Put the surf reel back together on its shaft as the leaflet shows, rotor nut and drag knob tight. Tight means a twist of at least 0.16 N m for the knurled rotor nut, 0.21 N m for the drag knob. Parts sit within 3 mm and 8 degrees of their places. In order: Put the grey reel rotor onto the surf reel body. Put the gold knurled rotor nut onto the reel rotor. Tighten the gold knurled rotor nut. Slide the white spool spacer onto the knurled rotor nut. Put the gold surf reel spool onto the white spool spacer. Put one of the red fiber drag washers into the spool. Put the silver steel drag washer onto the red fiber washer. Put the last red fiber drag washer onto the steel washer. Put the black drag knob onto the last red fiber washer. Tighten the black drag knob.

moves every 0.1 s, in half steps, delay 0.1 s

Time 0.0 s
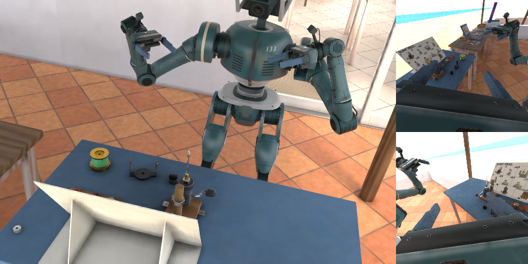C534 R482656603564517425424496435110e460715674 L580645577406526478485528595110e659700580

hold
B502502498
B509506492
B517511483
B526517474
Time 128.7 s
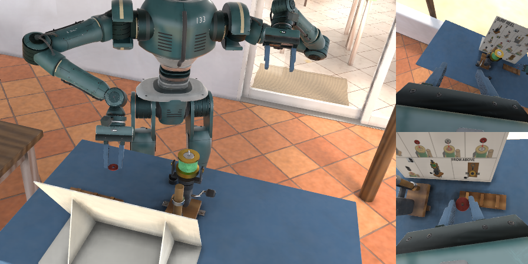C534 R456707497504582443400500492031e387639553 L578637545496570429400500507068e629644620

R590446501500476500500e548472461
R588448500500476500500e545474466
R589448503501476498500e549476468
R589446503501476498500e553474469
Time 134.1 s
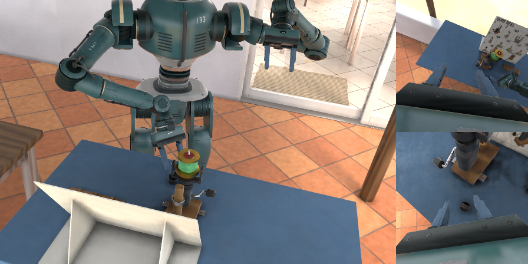C534 R502724522532582452417500444052e416651538 L578637545496571429400500507068e629644620

hold
hold
R501530498
R501556498e510530506
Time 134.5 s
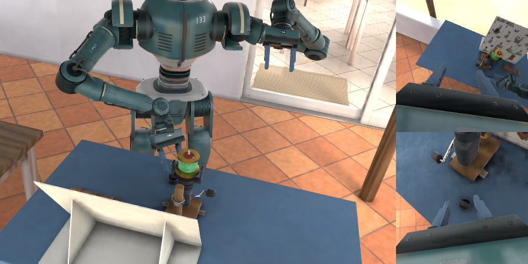C534 R502727523532582452417500444052e416654539 L578637545495570429400500507068e629644620

R498560499e512532507
R498546499e510526506
R500528500
hold
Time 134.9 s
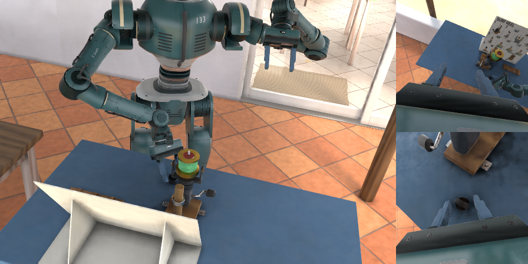C534 R502739523531582453417500444052e418660540 L578637545496570429400500507068e629644620

R500500500
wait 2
R500504500
R500508500
R500510500
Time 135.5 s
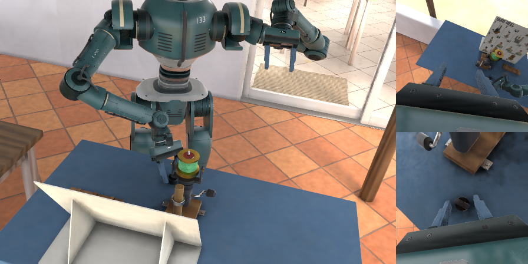C534 R502740523532582453417500444052e418661540 L578637545495570429400500507068e629644620

R500510500
R500510500
R500510500
R500500500
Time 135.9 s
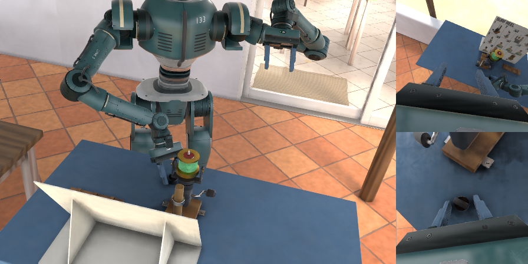C534 R502741523532582452417500444052e418662541 L578637546495570429400500507068e629644620

hold
hold
hold
hold
